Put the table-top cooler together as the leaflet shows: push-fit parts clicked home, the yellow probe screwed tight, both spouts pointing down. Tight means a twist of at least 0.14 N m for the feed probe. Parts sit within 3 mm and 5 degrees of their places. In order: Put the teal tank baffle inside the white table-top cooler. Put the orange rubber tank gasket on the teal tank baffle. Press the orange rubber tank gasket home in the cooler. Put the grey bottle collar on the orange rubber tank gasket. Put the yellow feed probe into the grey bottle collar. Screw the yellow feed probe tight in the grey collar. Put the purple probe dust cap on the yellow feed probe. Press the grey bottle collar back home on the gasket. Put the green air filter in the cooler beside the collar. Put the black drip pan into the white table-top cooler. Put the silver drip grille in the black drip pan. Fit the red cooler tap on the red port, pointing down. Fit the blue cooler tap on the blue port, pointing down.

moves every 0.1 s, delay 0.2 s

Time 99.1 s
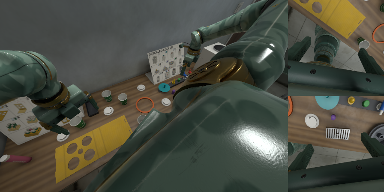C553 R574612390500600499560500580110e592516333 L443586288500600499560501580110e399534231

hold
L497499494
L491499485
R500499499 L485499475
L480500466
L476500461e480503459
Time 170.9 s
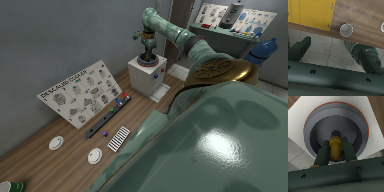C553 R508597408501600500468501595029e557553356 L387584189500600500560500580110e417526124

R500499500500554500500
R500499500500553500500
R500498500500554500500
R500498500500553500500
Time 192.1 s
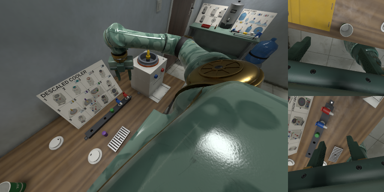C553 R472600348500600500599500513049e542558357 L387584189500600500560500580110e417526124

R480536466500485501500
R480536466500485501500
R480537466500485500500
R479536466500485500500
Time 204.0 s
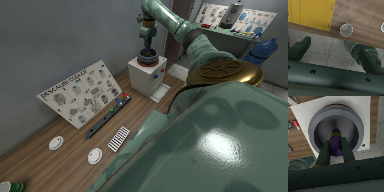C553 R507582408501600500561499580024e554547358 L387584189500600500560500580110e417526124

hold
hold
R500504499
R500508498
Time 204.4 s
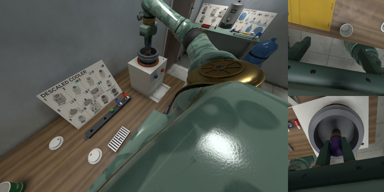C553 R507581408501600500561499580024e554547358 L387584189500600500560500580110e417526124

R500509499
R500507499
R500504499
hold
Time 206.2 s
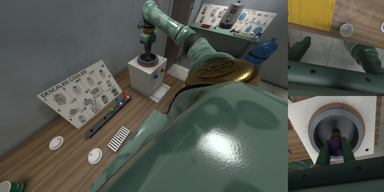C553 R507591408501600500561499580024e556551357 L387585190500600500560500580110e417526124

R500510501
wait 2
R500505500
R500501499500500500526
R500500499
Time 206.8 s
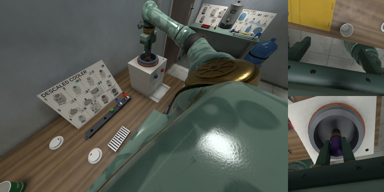C553 R507591409501600500561499580024e556551357 L387585190500600500560500580110e417526125

hold
hold
R500499500500500500540
R500500500500500500540
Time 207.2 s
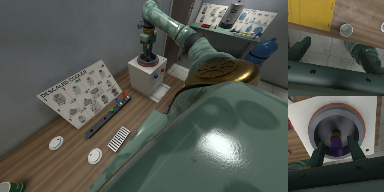C553 R507591408501600500561499580050e556551357 L387584189500600500560500580110e417526124

R500500500500500500530
hold
hold
hold
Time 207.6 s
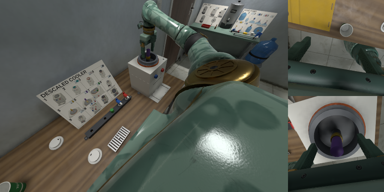C553 R507591408501600500561499580110e556551357 L387584189500600500560500580110e417526124

R500501500
R501506500
R502512499
R502512499
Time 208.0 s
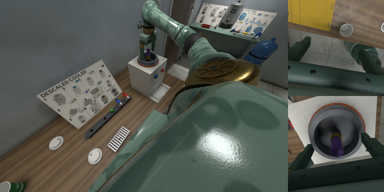C553 R507592408501600500561499580110e556551357 L387584189500600500560500580110e417526124

R501510500
R500508501
R500508500
hold
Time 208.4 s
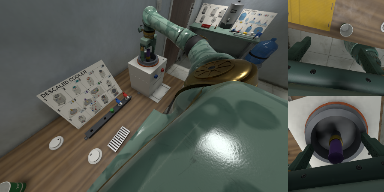C553 R507596408500600500561500579109e557553356 L387584189500600500560500580110e417526124

hold
hold
R500497499
R500485499
R501470500
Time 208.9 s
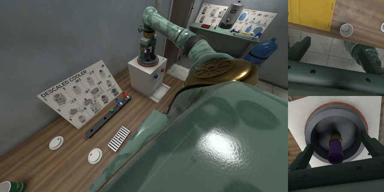C553 R508596408500600500561500579109e557553356 L387585189500600500560500580110e417526124

R501462498500500500500
R498463495
R493467490499500500491
R484474477
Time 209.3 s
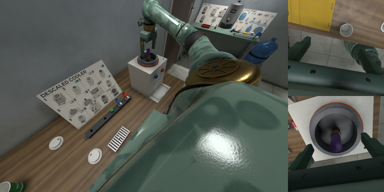C553 R507583407500600500561500580110e556547357 L387584189500600500560500580110e417526124

R476482465500500500486
R471491458
R469499457499500500486
R468509458
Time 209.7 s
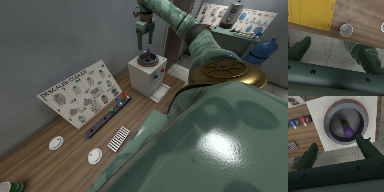C553 R499573396500600501561499579086e556543358 L387584189500600500560500580110e417526124

R468517461499500500488
R469526464
R471533467499500500490
R474537472e485524499
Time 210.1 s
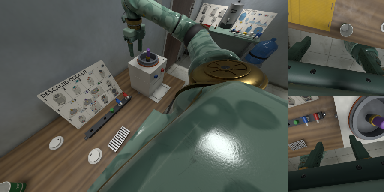C553 R486578379501600501561499579060e551546359 L387584189500600500560500580110e417526124

R475540475
R476542476
R477542478
R478543479
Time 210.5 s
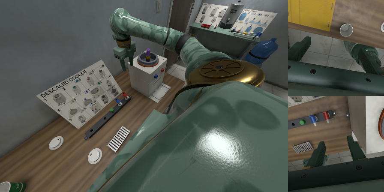C553 R475595366501600500561499579050e544556358 L387584189500600500560500580110e417526124

R478543479500500501497
R477543478
R476542478500500501497e479530487
R475541477e478530484
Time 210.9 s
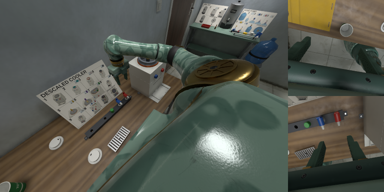C553 R465614357501600500561500579050e535567354 L387584189500600500560500580110e417526124

R475540476
R475538476
R474536475
R477530477
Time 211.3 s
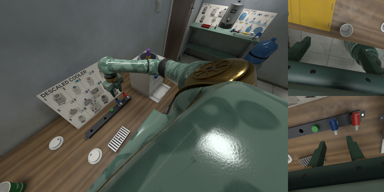C553 R454632346501600499561500579047e525579347 L387584189500600500560500580110e417526124

R480524480
R485518485
R490512489
R495506495
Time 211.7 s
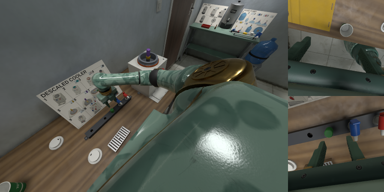C553 R444644337501600499561500579047e516585340 L387584189500600500560500580110e417526124

hold
hold
R500499500
R500501500
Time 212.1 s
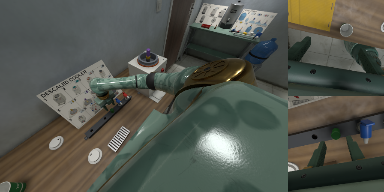C553 R442646335500600500561500579047e515586339 L387584189500600500560500580110e417526124

R500510500
R500519500
R500525500
R501526500
R501522499
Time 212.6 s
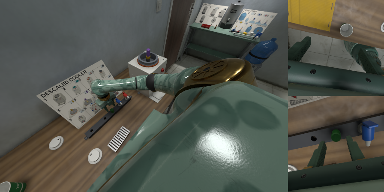C553 R442652335500600500561500579047e514588337 L387584189500600500560500580110e417526124

R500516500
R500508500
hold
R501500500
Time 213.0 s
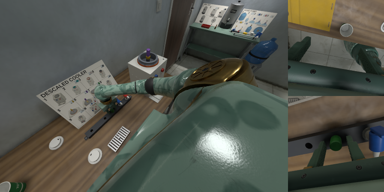C553 R442661335500600499561500579047e513591334 L387584189500600500560500580110e417526124

R501500500501500500460
R500500500501500500460
R500499500500500500473
R500499500
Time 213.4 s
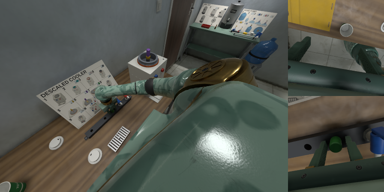C553 R442661335500600500561500579025e513591334 L387584189500600500560500580110e417526124

hold
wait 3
R500490500
R501479500
R504472502
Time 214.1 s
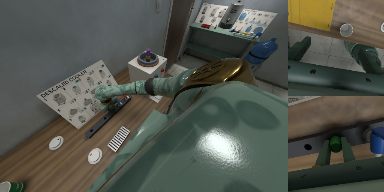C553 R442661335500600500561500579024e514590335 L387584189500600500560500580110e417526124

R507467505
R513461510
R519458515499501500500
R524458518
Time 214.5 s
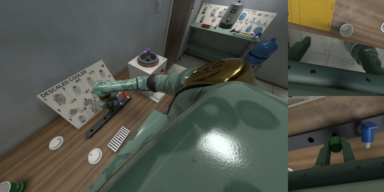C553 R444648336500600500561500579024e518585341 L387584189500600500560500580110e417526124

R526459520500501499500
R528460521500501499500
R529461522
R530463523499501499500
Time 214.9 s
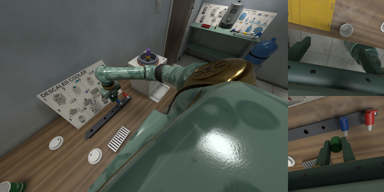C553 R455630344499600501562500579024e529576350 L387584189500600500560500580110e417526124

R531464524
R532465525
R533466525e529478506
R533467526500501500500
